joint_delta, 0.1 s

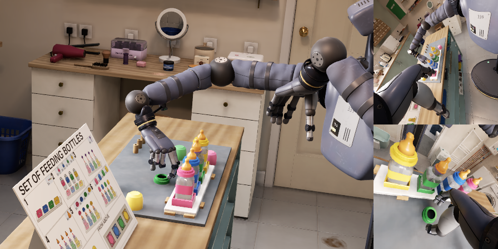R joints 88 40 -104 59 132 -88 -110, 555 -265 47, 0 -1 -100, -56 83 0, 59, tips 15 10 124, 24 84 125, 6 84 125, -10 40 66, -22 39 59. L joints 95 63 -55 115 127 -90 -21, 370 200 342, 0 0 -100, -9 100 0, 96, tips 15 12 123, 21 -106 124, 4 -106 125, -13 -107 122, -28 -104 102. Torso joints 661. Camera 1022 1429 784, -29 -91 -32, -96 28 7

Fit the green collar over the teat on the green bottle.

R481495503489493506485490t500506500i500495500m500495500r500500500l501500500
